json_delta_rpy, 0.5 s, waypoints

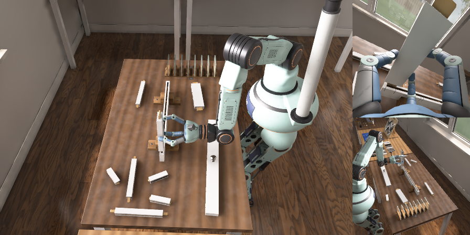R 499 308 181, 100 0 0, 0 -100 -1, 65, tips 0 -38 147, 36 22 147, -35 22 147. Base. Camera 421 1102 1097, 2 -69 -72, -100 -3 0

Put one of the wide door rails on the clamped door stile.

{"arm": {"position": {"x": -0.8, "y": -1.7, "z": -11.5}, "rotation": {"roll": 0.0, "pitch": 0.5, "yaw": 0.3}, "grip": 0.35, "thumb": {"thumb_x": 0.0, "thumb_y": 19.2, "thumb_z": -5.5}, "index": {"index_x": -6.4, "index_y": -12.5, "index_z": -2.2}, "middle": {"middle_x": 7.9, "middle_y": -14.0, "middle_z": -2.5}}, "base": {"forward": -0.1, "left": 0.2, "turn_left": 0.0}}
